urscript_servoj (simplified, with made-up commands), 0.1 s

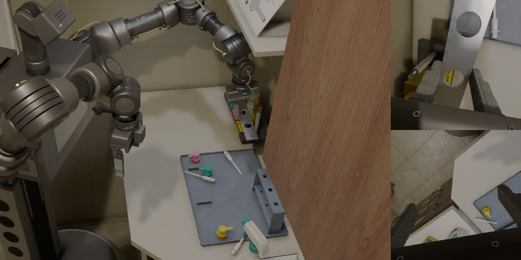R joints 148 22 -110 128 -58 44 -161, 361 -138 369, 0 0 -100, 0 100 0, 110. L joints 112 39 -119 87 -72 8 70, 610 374 180, 16 7 -98, -91 -38 -18, 39. Torso joints 756. Base. Camera 708 -1021 1327, -14 73 -67, 97 24 6
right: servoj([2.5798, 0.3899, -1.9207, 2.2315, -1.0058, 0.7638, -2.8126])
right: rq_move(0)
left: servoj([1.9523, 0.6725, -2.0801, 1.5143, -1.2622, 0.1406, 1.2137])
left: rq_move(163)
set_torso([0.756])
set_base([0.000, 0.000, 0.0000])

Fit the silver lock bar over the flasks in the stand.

right: servoj([2.5817, 0.3903, -1.9202, 2.2314, -1.0065, 0.7656, -2.8129])
left: servoj([2.0269, 0.7764, -2.1466, 1.5122, -1.2449, 0.1202, 1.1160])
left: rq_move(255)
set_base([0.000, 0.000, 0.0003])
